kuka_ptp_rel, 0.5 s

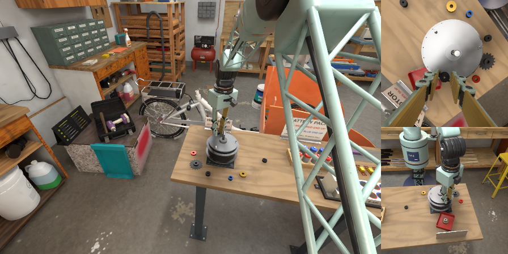R joints -25 43 88 0 49 155, 812 367 145, 0 0 -100, -77 64 0, 32. Torso joints 148. Base. Camera 61 241 732, 74 29 -60, 36 -93 0

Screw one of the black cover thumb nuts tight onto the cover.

PTP_REL {A1 -0.02, A2 0.02, A3 -0.03, A4 -0.08, A5 0.05, A6 -21.30}
GRIP(34.9)
